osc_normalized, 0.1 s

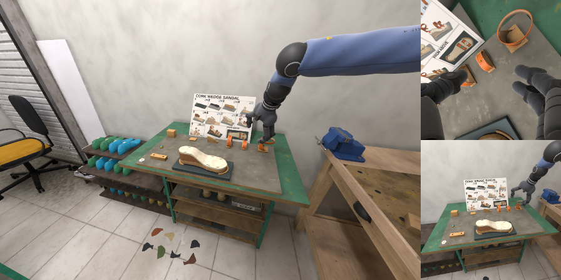R 732 -348 156, 48 -5 -88, -82 -39 -42, 76, tips 0 -50 177, 15 48 178, -15 48 178. Base. Head -9 30. Camera 143 -21 474, 86 -14 -50, -16 -99 0

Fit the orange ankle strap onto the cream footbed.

[0.033, -0.094, -0.012, 0.090, 0.092, -0.184, 0.00, 0.000, 0.000, 0.000, 0.000, 0.000, 0.000, 0.000, 0.000, 0.000, 0.000, 0.000, 0.000, 0.000, 0.000]
